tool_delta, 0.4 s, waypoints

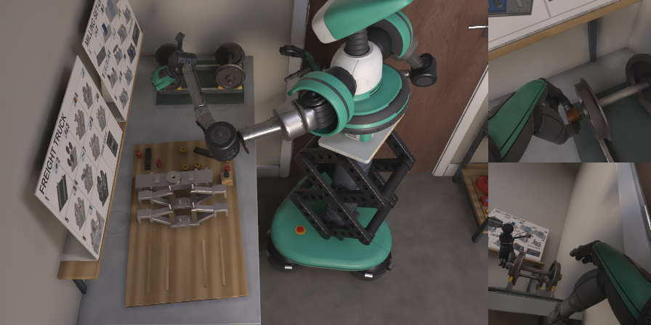R 151 1252 1426, -98 15 -14, -18 -95 24, 96, tips 15 -12 123, 21 106 124, 4 106 125, -13 107 122, -28 104 102. L -284 1214 1283, 9 93 36, 99 -11 2, 11, tips 15 -30 124, 16 -66 125, 6 -45 63, -10 -42 56, -22 -42 51. Base. Camera 1299, -1 79 61, 100 1 0

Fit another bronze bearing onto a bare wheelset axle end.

R500500500500500500500t500500500i500500500m500500500r500500500l500500500 L508500503500499500489t501492498i501507498m500500500r500501501l500500500 B500500500
